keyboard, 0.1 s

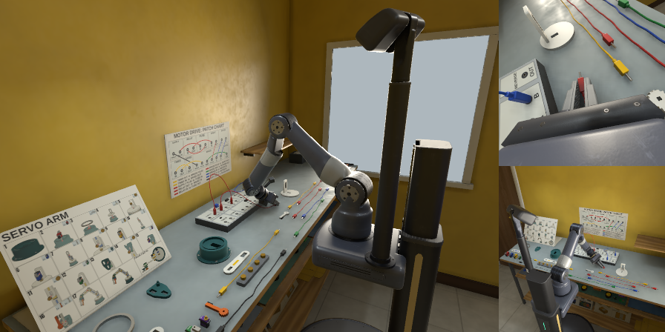R 122 591 1368, 56 61 56, 70 0 -71, 12. Base. Camera 606, -1 27 96, 100 3 0

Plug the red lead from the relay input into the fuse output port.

> x12
